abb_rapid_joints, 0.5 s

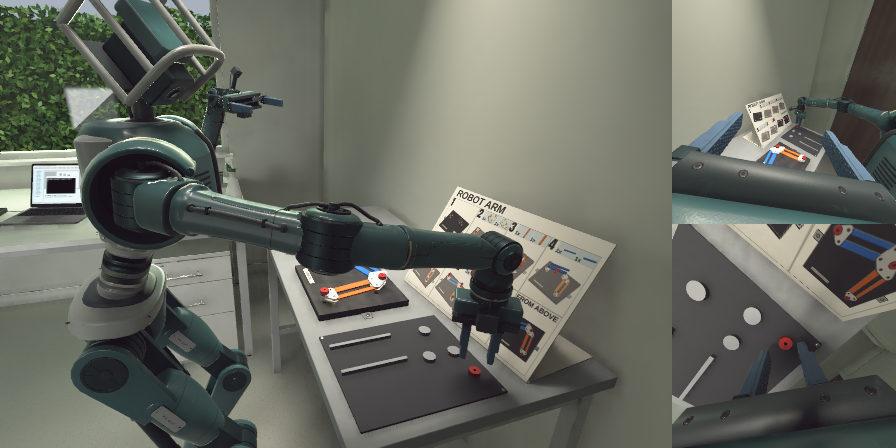R joints 85 38 -99 42 -83 79 -52, 598 -402 51, -1 1 -100, 83 -56 -1, 37. L joints 6 57 55 132 -56 71 -14, 305 278 453, 59 -81 -7, -81 -58 -12, 110. Torso joints 373. Base. Camera 170 -864 523, 28 89 -36, 96 -29 2
T_ROB_R: MoveAbsJ [84.6,37.9,-98.8,42.1,-83.5,79.4,-52.0], vmax, fine, tool0;
T_ROB_R: g_MoveTo 37.5;
T_ROB_L: MoveAbsJ [5.7,57.4,55.4,132.4,-55.8,71.1,-14.3], vmax, fine, tool0;
T_ROB_L: g_MoveTo 110.0;
Set_torso [372.8];
Set_base [0.0,0.0,0.0];

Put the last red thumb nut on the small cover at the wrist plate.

T_ROB_R: MoveAbsJ [82.9,37.3,-98.8,41.1,-83.7,77.4,-52.1], vmax, fine, tool0;
Set_base [0.0,-0.1,0.0];
